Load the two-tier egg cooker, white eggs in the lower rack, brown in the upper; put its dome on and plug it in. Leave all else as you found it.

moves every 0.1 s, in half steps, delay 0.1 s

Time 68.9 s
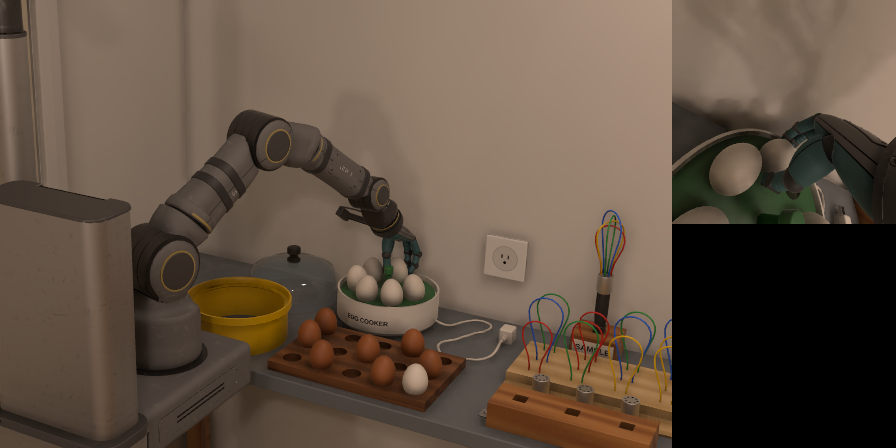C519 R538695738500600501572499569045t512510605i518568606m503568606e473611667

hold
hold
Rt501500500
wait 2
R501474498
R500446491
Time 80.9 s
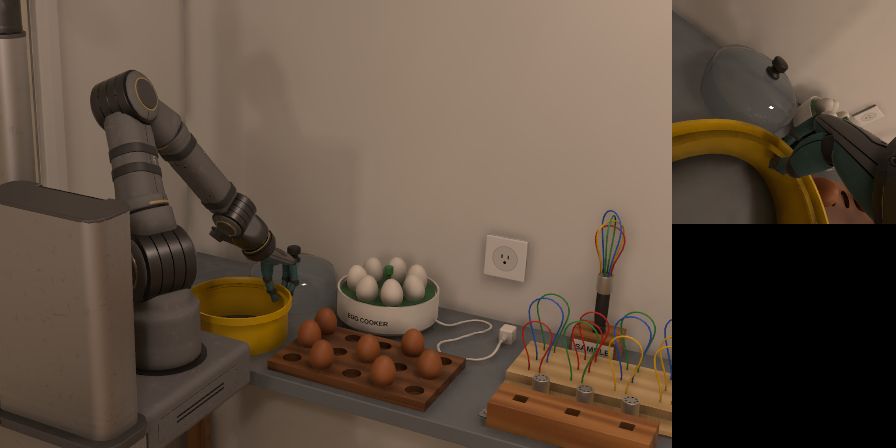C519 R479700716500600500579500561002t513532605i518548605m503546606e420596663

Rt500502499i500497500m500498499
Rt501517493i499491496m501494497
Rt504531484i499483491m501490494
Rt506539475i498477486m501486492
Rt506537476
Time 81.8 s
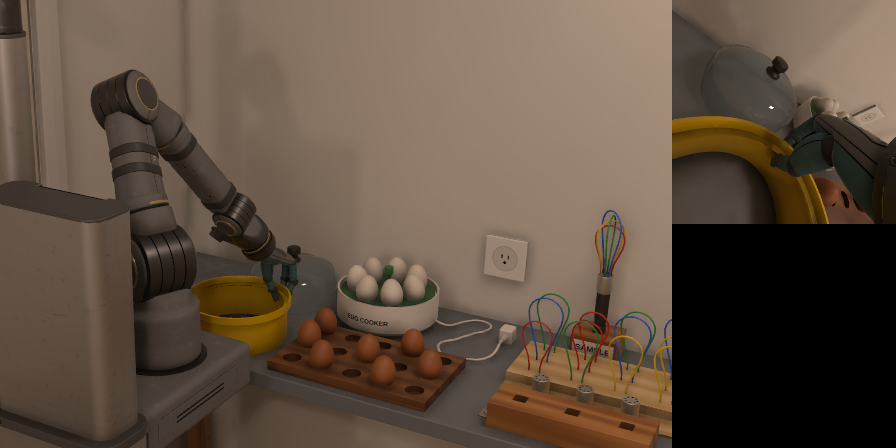C519 R479700716500600499579500561000t513535604i517544604m505545605e422594661

R523408503502500501500
R539390502
R556396504500506500500
R571416507498516499500
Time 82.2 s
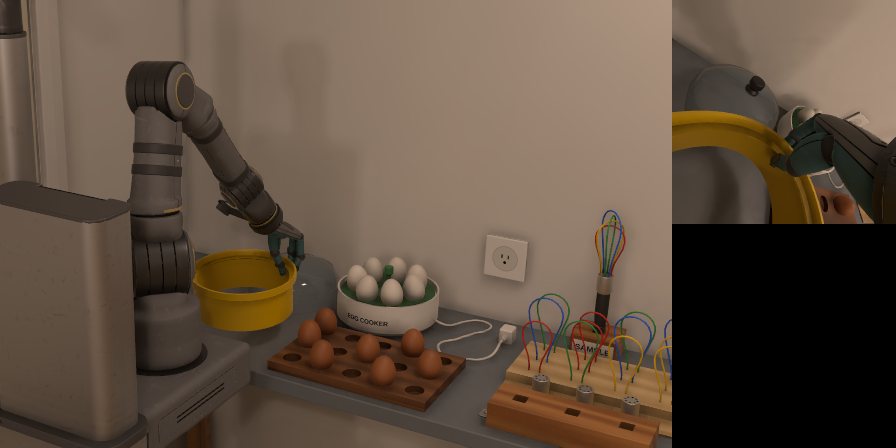C519 R485682716500600501580500561000t514535604i517544604m505544605e438586643

R588438509498528499500
R598454510499536502500
R612464510499538502500
R620470512500536500500
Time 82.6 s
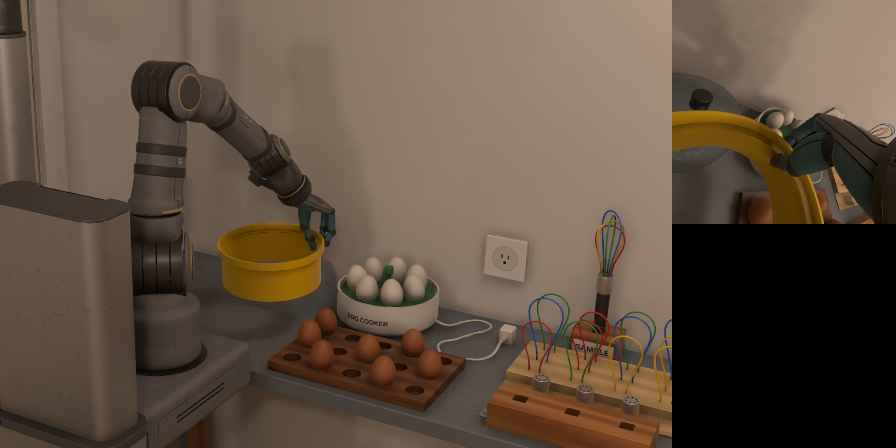C519 R501673718500600500590500544000t514535604i517544604m505544605e440587648

R624472512500534500500
R626474513500534500500
R626472513500534500500
R626472513501534498500
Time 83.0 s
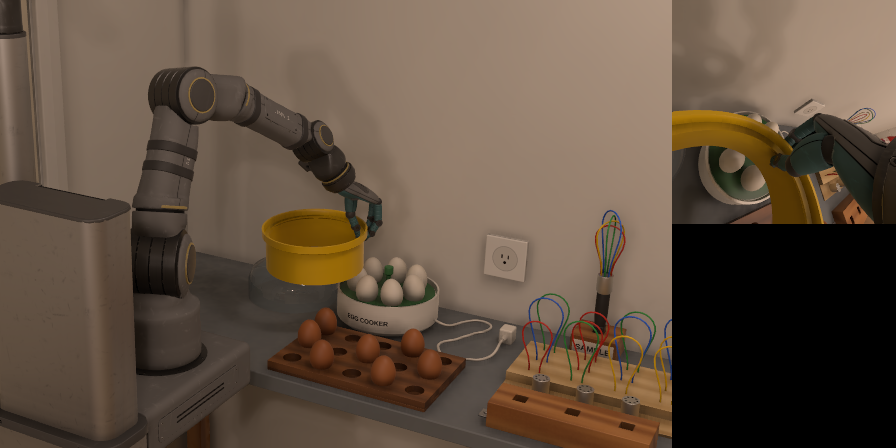C519 R524668720499600499597501524000t514535604i517544604m505544605e446593661

R624472512501534498500
R622474511501534498500
R613482511500532500500
R600494511501528498500
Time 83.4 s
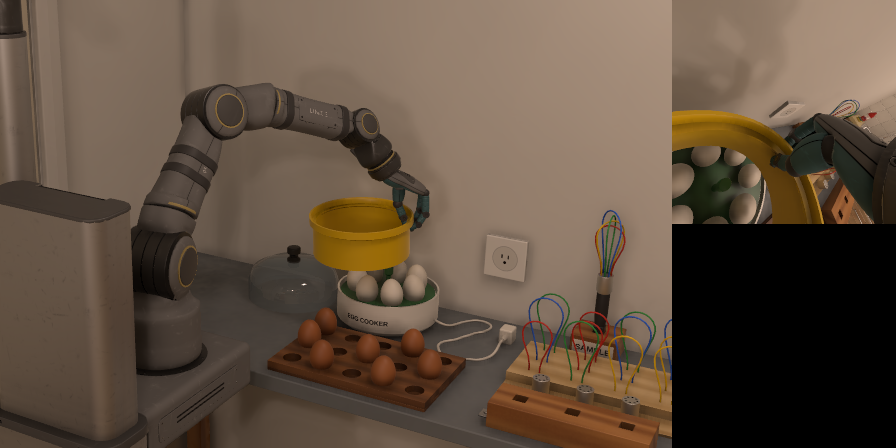C519 R545664722500600499600500503000t514535604i517544604m505544605e458604671

R571516507501520498500
R541534503
R515530501
hold
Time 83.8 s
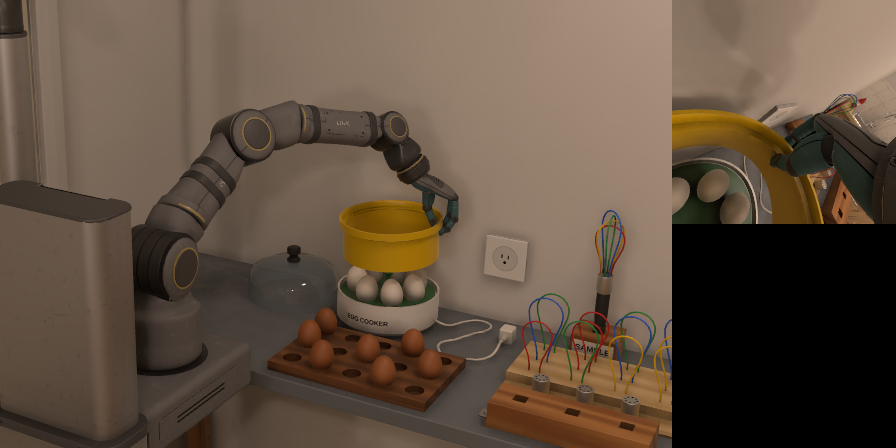C519 R555668723500600499600500494000t514535604i517544604m505544605e466613675

R500502500
hold
hold
hold
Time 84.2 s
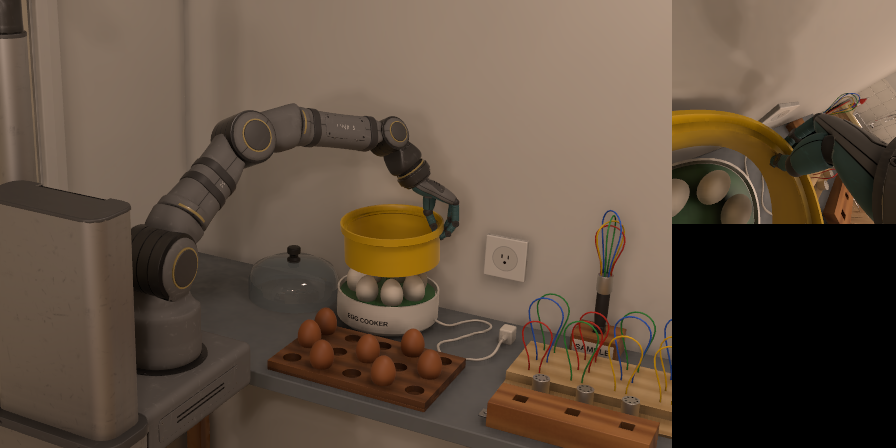C519 R555669723501600500600499494000t514535604i517544604m505544605e466613675

hold
R499508493498500508500
R498522486496500512500
R498546486496500512500
R498564490
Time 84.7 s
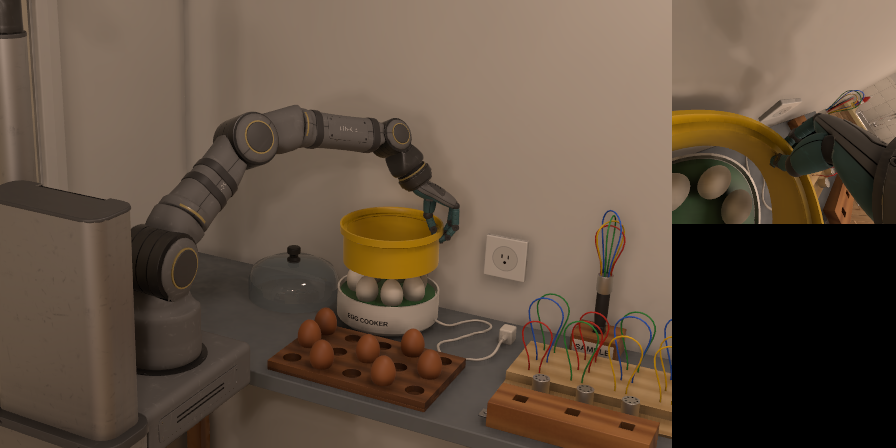C519 R555672721496600498600504494000t514535604i517544604m505544605e467614675

R499568497
R498560499
R500542500
R501526498t503529485i499484492m500490495
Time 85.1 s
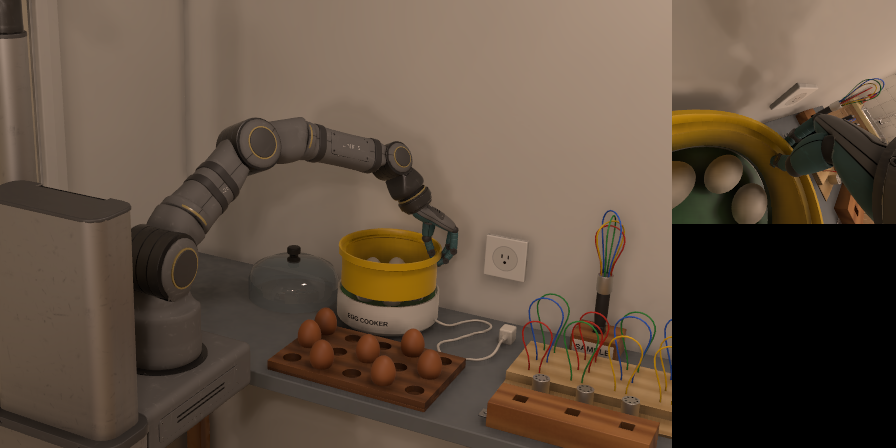C519 R554684721495600498600505494000t514535604i517544604m505544605e468617677

R501514498t500510496i500494498m500496498
Rt500499500i499500500m499500500
Ri499501500m499501500
Rt500499500i499502500m500502500
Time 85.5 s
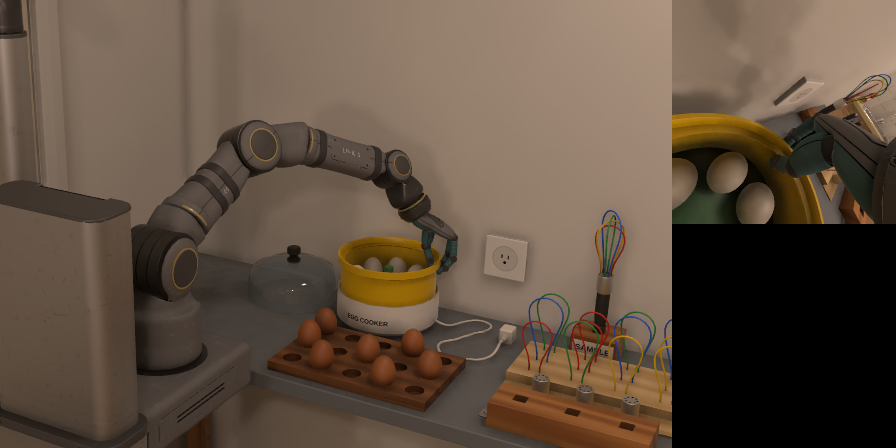C519 R554686721495600498600505494001t514532605i517546605m505545605e468618677

Rt500499499i500502499m500503499
Rt500494500i500506500m500506500
R500500500t499489499i500513500m499510500
R500500500t499491500i500511501
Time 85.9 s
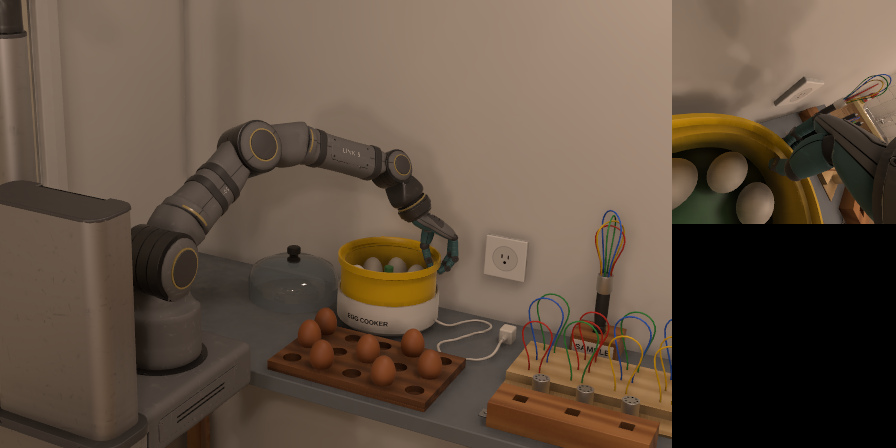C519 R554685721495600498600505494012t514527604i517552605m505551605e468618677

Ri501505501m499506500
hold
hold
hold
hold
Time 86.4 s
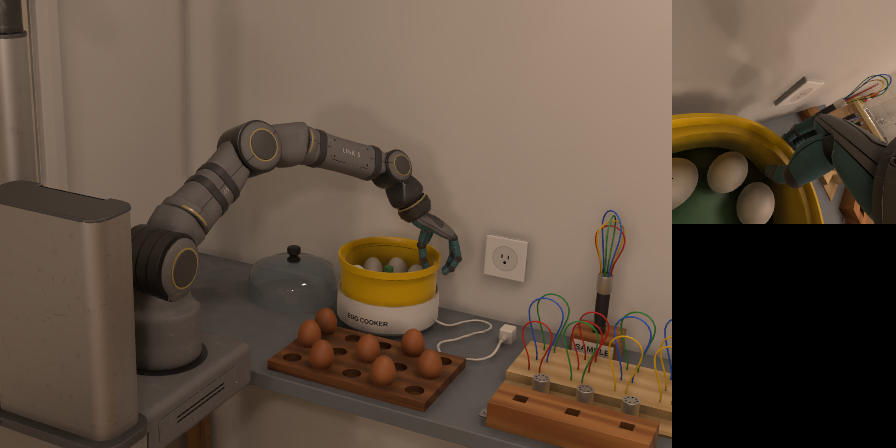C519 R554686721495600498600505494023t513522604i518557606m504557605e468618677

hold
R503500499
R505500498
hold
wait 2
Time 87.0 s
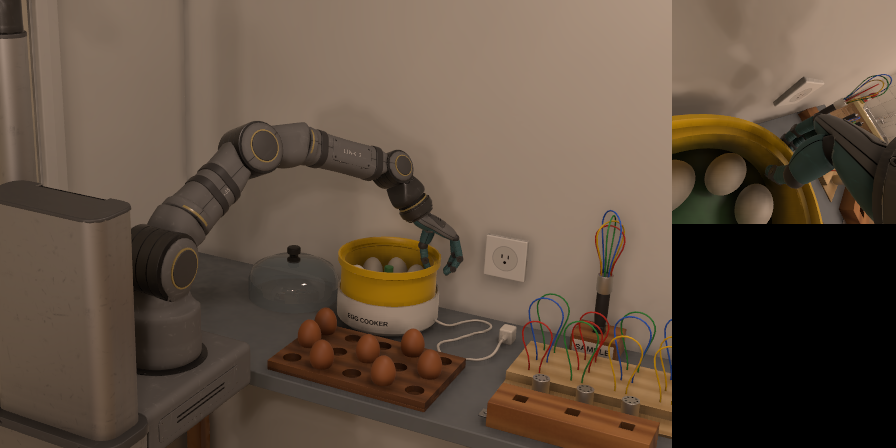C519 R555686721495600498600505494023t513522604i518557606m504557605e469618677

R500470500
R497440501
R479410501
R454406501500498500500t500497500i500503500m500503500
R424430503500488500500t500494500i500506500m500506500
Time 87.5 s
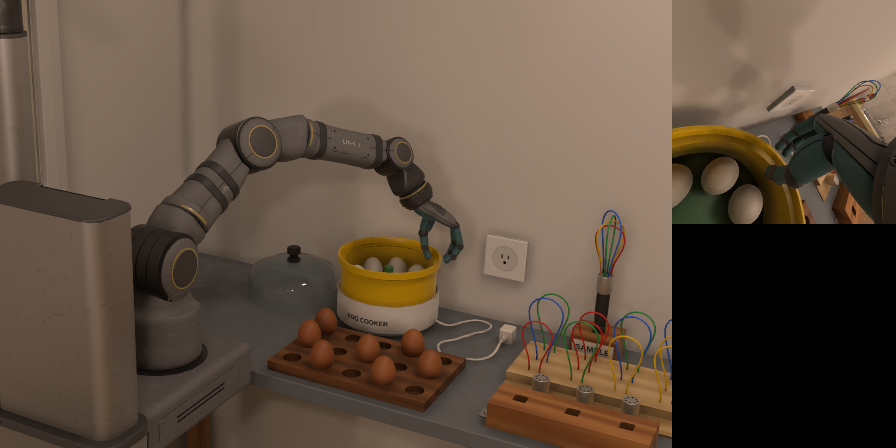C519 R553675721495600498600505494023t513522604i518557606m504557605e465612675

R402464503500478500500i500505500
R383496505501472498500
R374508505501474498500
R368512506502476501500
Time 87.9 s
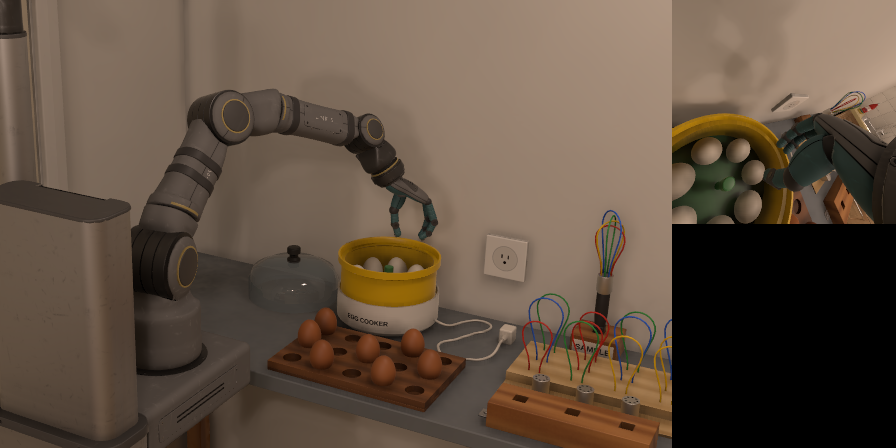C519 R535669722497600498600504507034t513516604i518562606m504563605e451599669

R368514506501476503500
R369514504500476500500
R369514504500476500500
R369512504500476500500
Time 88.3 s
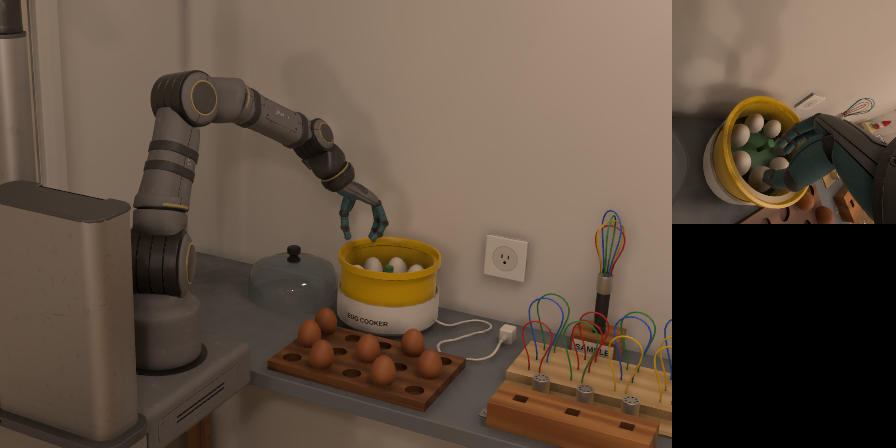C519 R512671723497600498598503522034t513516604i518562606m504563605e440592659

R371512505502476501500
R371514505500474500500
R370514507500476500500
R369514504500476500500
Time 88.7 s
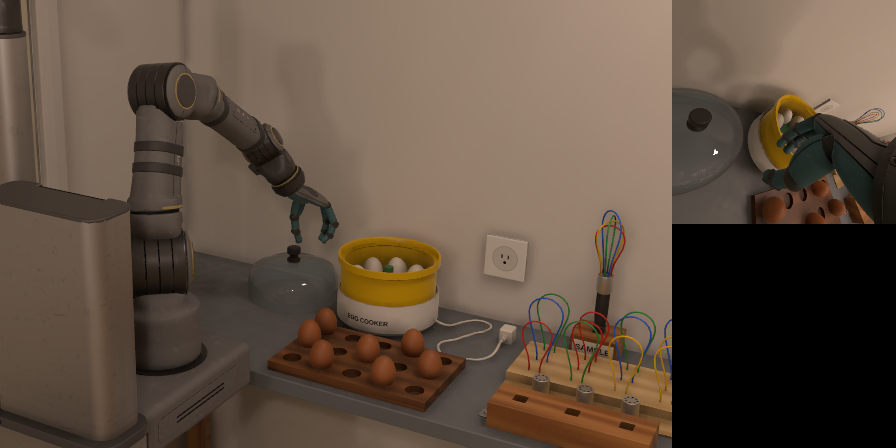C519 R488674724498600499593502537034t513516604i518562606m504563605e435588650

R369512504502476501500
R371512505502476501500
R371512505499476502500
R370514507500476500500
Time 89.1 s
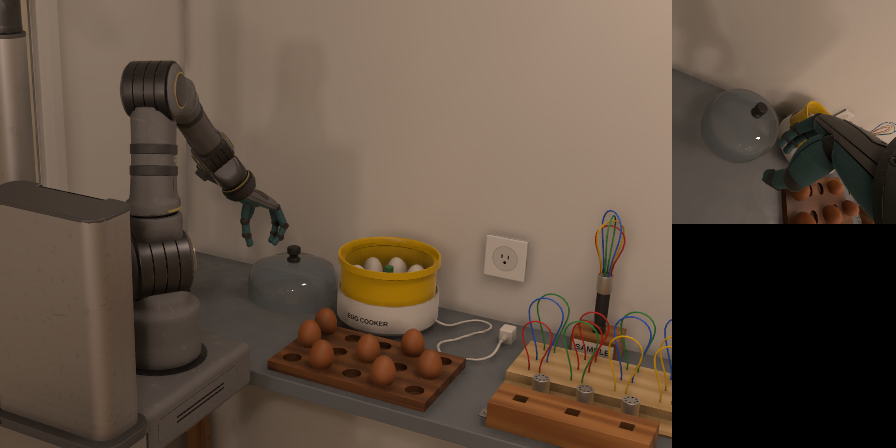C519 R464676725499600499587501550034t513516604i518562606m504563605e434586644

R371514505500476500500
R370512507502474501500
R371512505502474501500
R371514505502474501500
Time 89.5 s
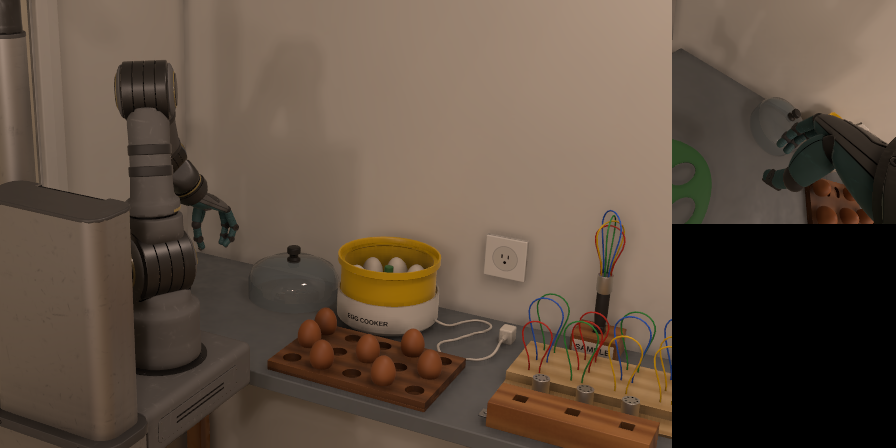C519 R441678726499600500578501563034t513516604i518562606m504563605e430586644

R376518505500474500500
R389532506500478500500
R411550503500484500500
R443562502
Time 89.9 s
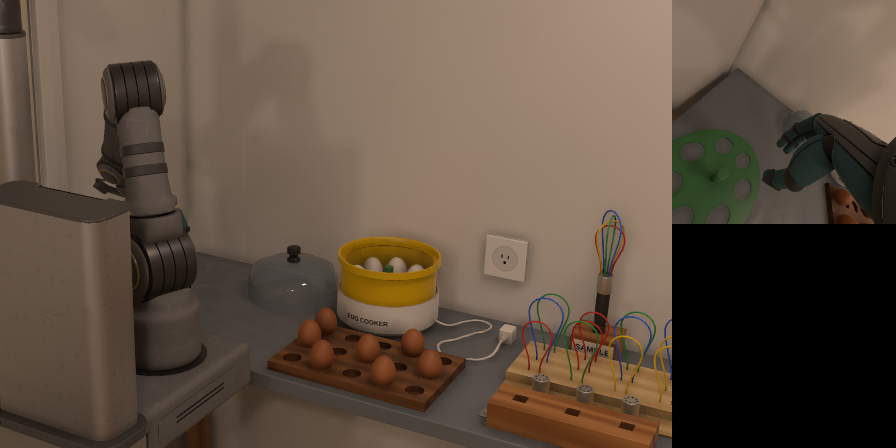C519 R419683727500600500568500574034t513516604i518562606m504563605e423588648

R472562501501496503500
R491542500
hold
hold
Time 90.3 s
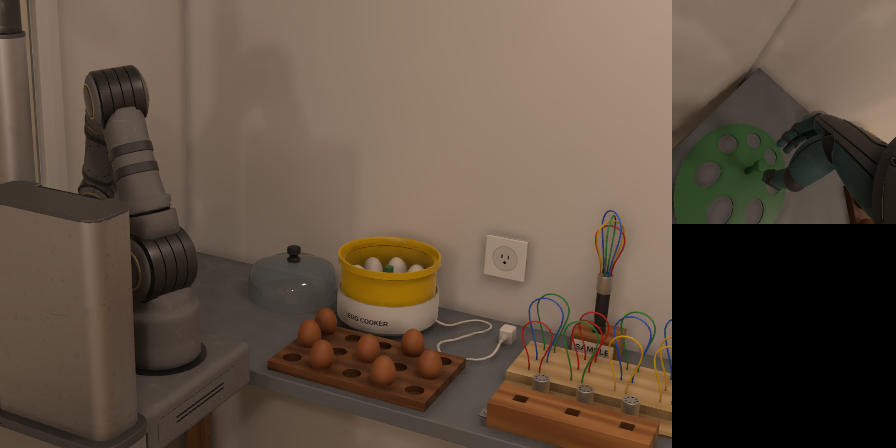C519 R413692727499600500566500575034t513516604i518562606m504563605e418591652

hold
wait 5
R504498502
hold
hold
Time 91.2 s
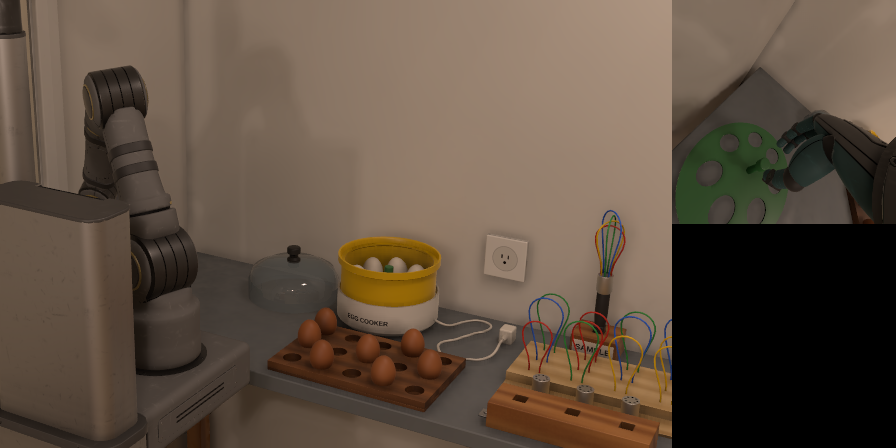C519 R413692727499600500566500575034t513516604i518562606m504563605e418591652

hold
R504520500499500497500e480510508
R505542503t500503500i500496500m500497500
R504556502t500505500i500494500m500495500
R504550502i500494500
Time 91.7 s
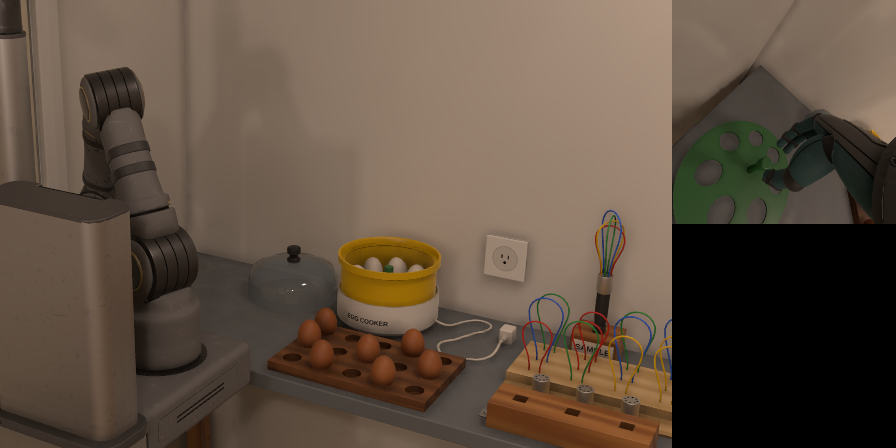C519 R414697728500600500566500576032t513517604i518561606m504562605e414594655

R503532499t500504500i500494500m500495500
Rt500504500i500494500m500495500
Ri500494500m500495500
R502500501t500504500i500493499m500495500
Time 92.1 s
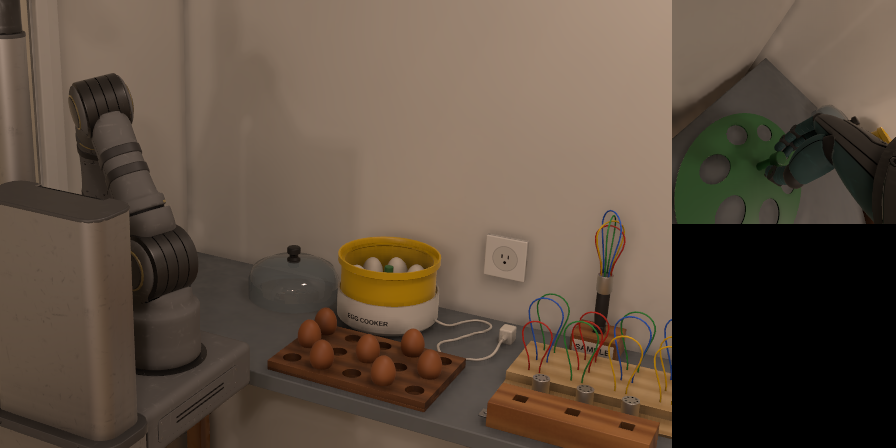C519 R414702728500600500566500576020t513522604i518553606m504555605e412596657

Rt500504500i500493499m500495500
Rt500504500i500495500m500495500
Rt500499500i499500500m500495500
Rm500495500
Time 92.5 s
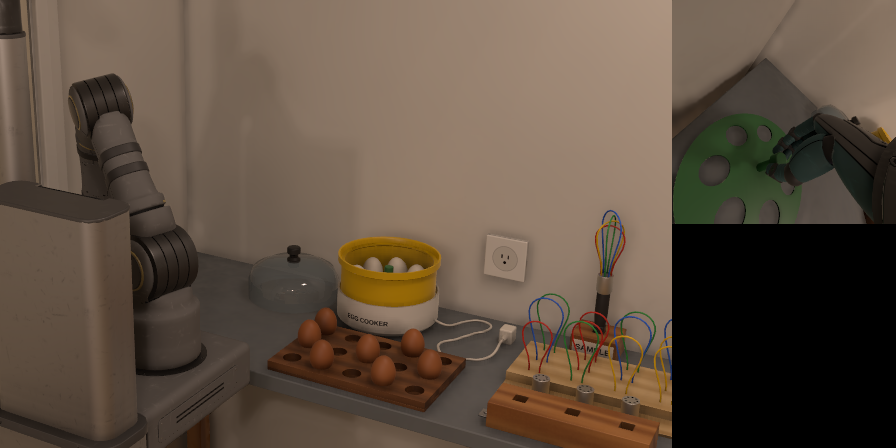C519 R414702728500600500566500575013t513524605i518549606m504550605e412596657

Rt500506499i499494498m500499499
Rt501515496i500490497m500498498
Rt501518495i500488496m500498498
R503494499m500496498
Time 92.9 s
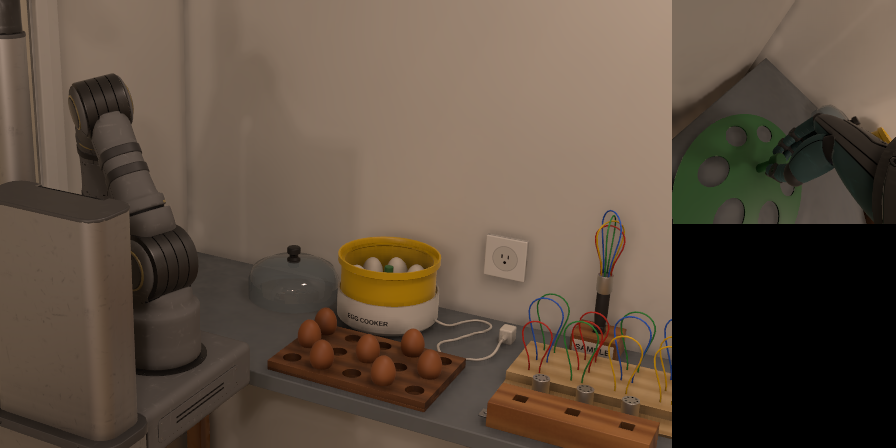C519 R414702728500600500566500575011t513525605i518548606m504549605e412596657

R504470500
R509440500t502516495m500495498
R523410499
R544392498t503517494i498489495
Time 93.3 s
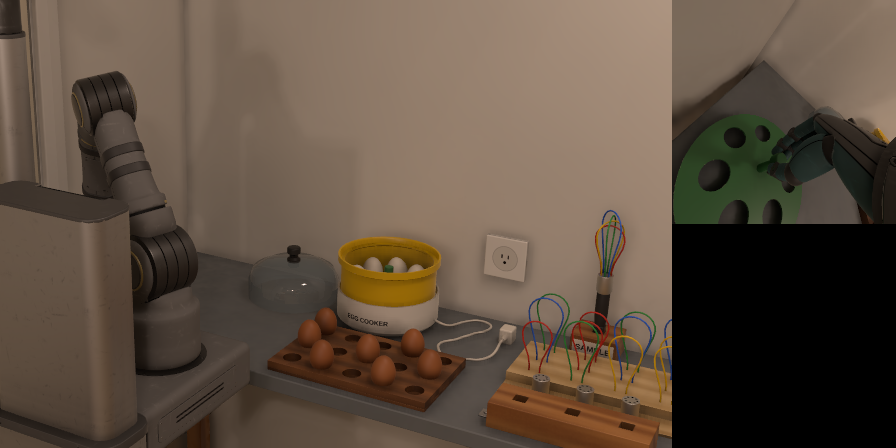C519 R414696728500600500566500575010t512525604i519547606m504549605e417592653

R569394497500506500500t503519493i498487495m500494497
R591408498500514500500t504521493i498486494m500493497
R609432498500520500500
R623450498498522499500
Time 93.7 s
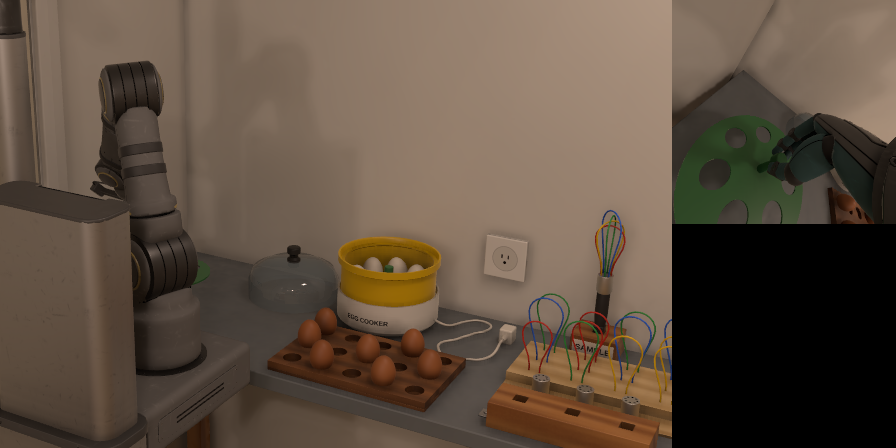C519 R427678727500600500569500572009t512526604i518547606m503549605e429586643

R630464497498522499500
R632468496500520500500
R632468496501520498500
R631468496501520498500
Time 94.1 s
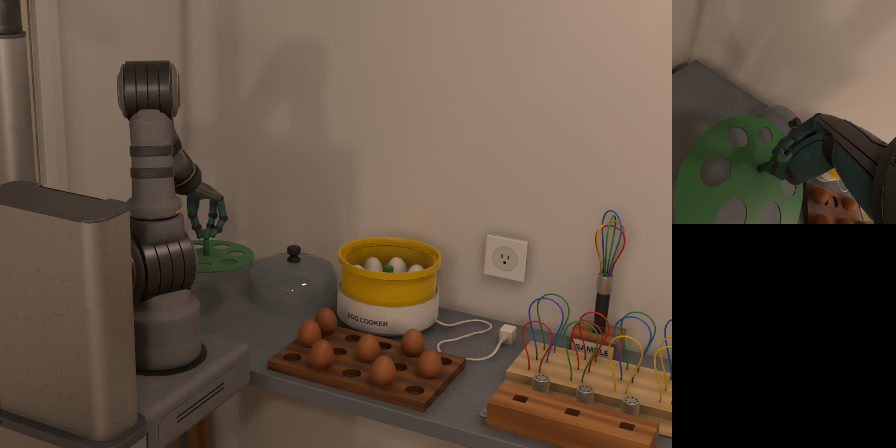C519 R449671727500600500578500563009t513526604i518547606m503549605e435585640

R631468496501520498500
R630470497500518500500
R632470496500518500500
R632468496500520500500
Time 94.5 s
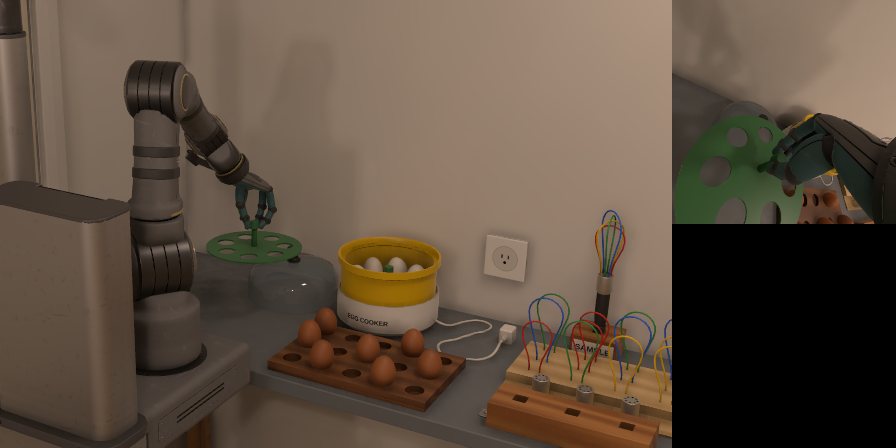C519 R472666726500600500585500553009t513526604i518547606m503549605e437586641

R632468496501520498500
R630468497501520498500
R630468497501518498500
R632468496500518500500
